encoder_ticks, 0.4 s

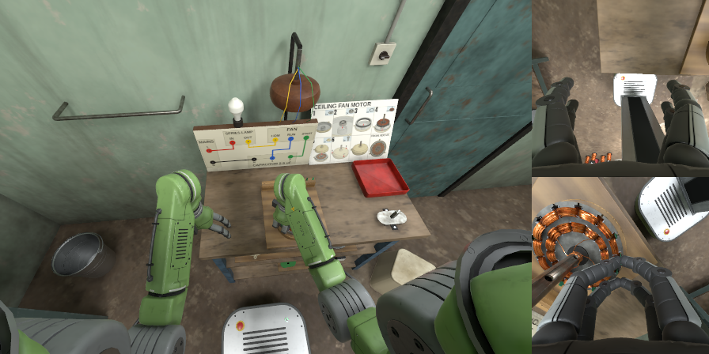R joints -14 -25 56 74 130 133 4, 420 -111 94, 0 0 -100, -78 63 0, 0, tips 18 -4 146, 18 6 146, -18 4 146, -18 -5 145. L joints -7 -46 84 77 117 151 -145, 381 159 187, 0 0 -100, 0 -100 0, 126, tips 18 74 147, 18 -74 147, -18 -74 147, -18 74 147. Torso joints 790. Base. Camera 105 -8 829, 59 -6 -80, -11 -99 0
1884,1762,2688,2894,3532,3566,2091,0,18,-4,146,18,6,146,-18,4,146,-18,-5,145,1965,1520,3000,2919,3383,3766,394,126,18,74,147,18,-74,147,-18,-74,147,-18,74,147,790,0,0,2048

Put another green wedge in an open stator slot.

1884,1766,2670,2896,3545,3546,2104,0,18,22,128,18,-30,119,-18,-32,118,-18,31,118,1965,1521,3000,2918,3382,3767,394,126,18,74,147,18,-74,147,-18,-74,147,-18,74,147,790,0,0,2048
